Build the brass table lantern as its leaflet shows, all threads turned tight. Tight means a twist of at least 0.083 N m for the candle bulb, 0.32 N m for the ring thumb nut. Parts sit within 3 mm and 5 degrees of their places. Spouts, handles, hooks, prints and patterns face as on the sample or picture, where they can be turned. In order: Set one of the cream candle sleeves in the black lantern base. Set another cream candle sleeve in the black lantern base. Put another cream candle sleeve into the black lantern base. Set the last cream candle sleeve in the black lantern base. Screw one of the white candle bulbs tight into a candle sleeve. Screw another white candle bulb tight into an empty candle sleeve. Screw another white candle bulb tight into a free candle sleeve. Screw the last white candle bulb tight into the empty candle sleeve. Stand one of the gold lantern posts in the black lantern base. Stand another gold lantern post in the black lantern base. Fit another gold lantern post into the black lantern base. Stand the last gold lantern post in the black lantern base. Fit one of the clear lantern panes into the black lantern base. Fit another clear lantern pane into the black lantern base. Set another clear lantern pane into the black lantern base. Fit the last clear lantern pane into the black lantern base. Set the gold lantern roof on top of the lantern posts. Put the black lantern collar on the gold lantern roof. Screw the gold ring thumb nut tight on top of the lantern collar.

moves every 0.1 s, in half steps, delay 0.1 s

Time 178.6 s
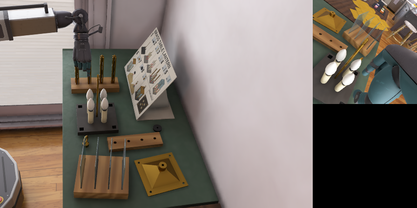C543 R457721538506600500518499402015t515523622i515572623m506535583r492531576l482532567e422672558

R490482620501498508500m500502503
R491490616501498506500r500500501
R491504600501498504500
R495520574
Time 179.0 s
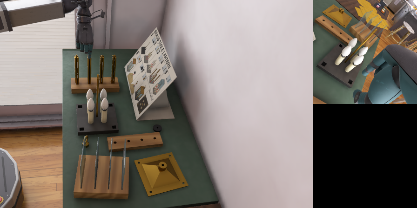C543 R454718564501600499520499402016t515523622i515572623m506536586r492532578l482532570e423670580

R497532546502498502500
R499536522
R501526508500500502500
R502512502
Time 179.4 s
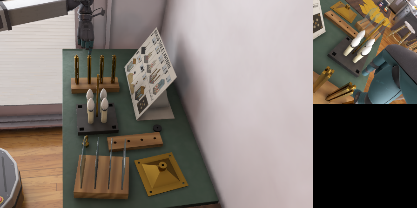C543 R453724573499600499521500402016t515523622i515572623m506537586r492532578l482532570e423676586

hold
hold
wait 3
R503500496
hold
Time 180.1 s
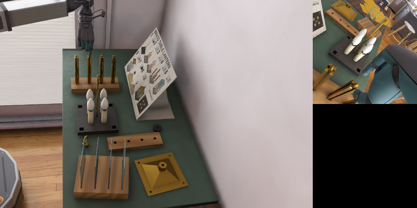C543 R453725573499600499521499402016t515523622i515572623m506537586r492532578l482532570e423676586

hold
R500502498i500498500
R500516498t500503500i500492499
R500530498502500500500t500505500i500491499
R500538498
